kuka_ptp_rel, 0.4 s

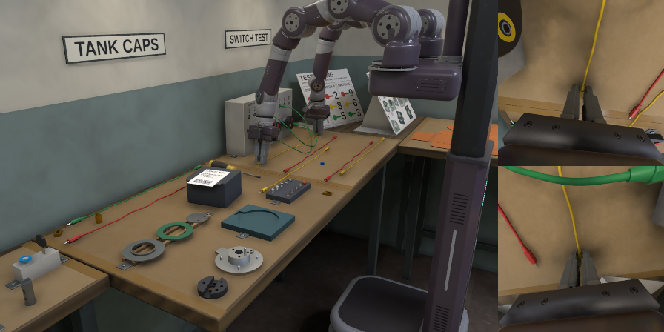R joints 8 79 -2 90 -42 15 122, 473 -285 14, 0 -18 -98, 100 2 0, 10. L joints -6 67 28 64 -26 24 119, 491 181 14, 0 18 -98, -100 3 0, 12. Torso joints 836. Base. Camera -230 1371 468, 51 -79 -32, -84 -54 -2

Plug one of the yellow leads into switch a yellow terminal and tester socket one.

R: PTP_REL {A1 0.05, A2 -1.73, A3 0.60, A4 1.58, A5 -1.20, A6 -0.36, A7 1.19}
R: GRIP(0.0)
L: PTP_REL {A1 -0.16, A2 -1.98, A3 0.86, A4 1.51, A5 -0.38, A6 -0.35, A7 0.58}
L: GRIP(0.5)
